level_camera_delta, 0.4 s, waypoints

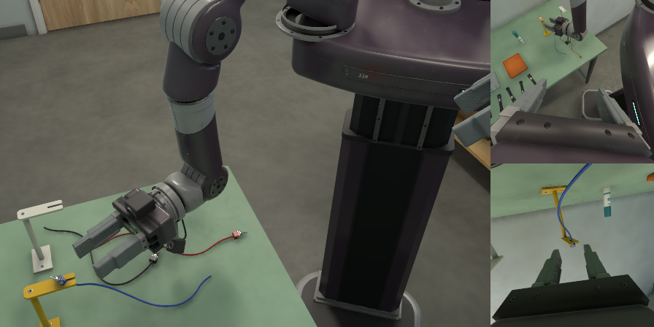R -227 609 483, -70 7 -71, 71 -1 -70, 44. L 281 391 534, -67 73 9, 35 20 91, 94. Camera 1638, 0 66 75, 100 0 0

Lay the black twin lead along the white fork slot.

R552541583534474475500 L500500502500500500500
